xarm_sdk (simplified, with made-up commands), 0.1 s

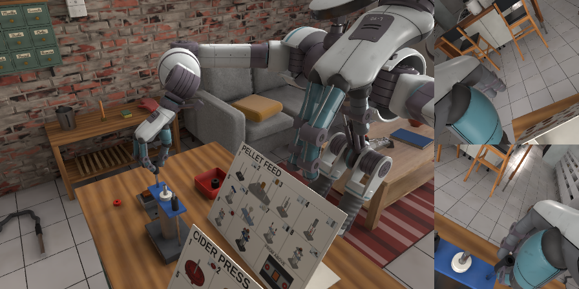R 778 -19 267, 3 3 -100, 100 5 4, 9, tips 21 44 153, 33 74 154, 9 73 154. L 678 524 577, 0 0 -100, -98 -19 0, 119, tips 21 14 152, 30 -130 154, 6 -130 154. Base. Camera 989 773 793, -40 -76 -51, -87 48 -3
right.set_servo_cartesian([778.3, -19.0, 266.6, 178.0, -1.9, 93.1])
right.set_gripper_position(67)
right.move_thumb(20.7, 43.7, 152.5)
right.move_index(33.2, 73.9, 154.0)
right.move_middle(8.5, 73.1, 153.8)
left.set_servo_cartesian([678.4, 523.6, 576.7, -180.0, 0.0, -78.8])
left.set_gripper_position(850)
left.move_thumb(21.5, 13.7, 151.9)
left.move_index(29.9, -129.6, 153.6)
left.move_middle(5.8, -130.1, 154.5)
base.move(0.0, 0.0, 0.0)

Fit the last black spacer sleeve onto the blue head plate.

right.set_servo_cartesian([778.3, -19.0, 250.6, 178.0, -1.8, 93.1])
right.set_gripper_position(0)
right.move_thumb(21.6, 55.3, 148.8)
right.move_index(32.3, 67.3, 152.0)
right.move_middle(8.2, 67.8, 151.7)
left.set_servo_cartesian([678.7, 523.7, 576.4, -180.0, 0.0, -78.8])
base.move(0.0, 0.1, 0.0)
